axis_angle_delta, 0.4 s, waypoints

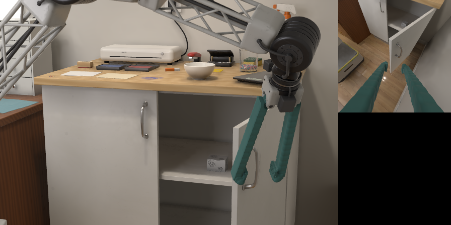R 949 216 249, -23 46 -86, 89 45 0, 73. Camera 1129 -1123 717, -29 93 -22, 95 30 -1

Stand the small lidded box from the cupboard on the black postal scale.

position: -16.7 0.7 -1.0; rotation: 0.47 0.20 -0.86 11.8; gripper: 11.0
